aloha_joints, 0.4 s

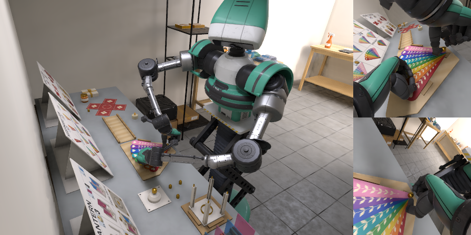R joints 83 26 -109 102 100 -93 -135, 298 -96 30, 1 1 -100, -86 -52 -1, 12, tips 17 28 106, 18 66 108, 7 44 74, -10 40 66, -22 39 60. L joints 56 30 -77 80 106 -50 -46, 422 -34 11, -27 -22 -94, -19 97 -17, 0, tips 17 -38 106, 19 -56 108, 6 -43 74, -10 -40 66, -21 -39 60. Torso joints 281. Base. Camera 800 743 747, -47 -73 -49, -86 51 6
[0.982, 0.515, -1.350, 1.400, 1.843, -0.866, -0.812, 0.00, 0.017, -0.038, 0.106, 0.019, -0.056, 0.108, 0.006, -0.043, 0.074, -0.010, -0.040, 0.066, -0.021, -0.039, 0.060, 1.444, 0.460, -1.908, 1.779, 1.746, -1.630, -2.354, 0.13, 0.017, 0.028, 0.106, 0.018, 0.066, 0.108, 0.007, 0.044, 0.074, -0.010, 0.040, 0.066, -0.022, 0.039, 0.060, 0.281, 0.000, 0.000, 0.000]

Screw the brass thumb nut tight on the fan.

[0.978, 0.513, -1.350, 1.394, 1.845, -0.866, -0.818, 0.01, 0.017, -0.034, 0.108, 0.018, -0.056, 0.108, 0.006, -0.043, 0.073, -0.010, -0.041, 0.066, -0.020, -0.039, 0.059, 1.496, 0.348, -2.008, 1.853, 1.565, -1.716, -2.661, 0.13, 0.017, 0.028, 0.106, 0.018, 0.066, 0.108, 0.007, 0.044, 0.074, -0.010, 0.040, 0.066, -0.021, 0.039, 0.060, 0.281, 0.000, 0.000, 0.000]
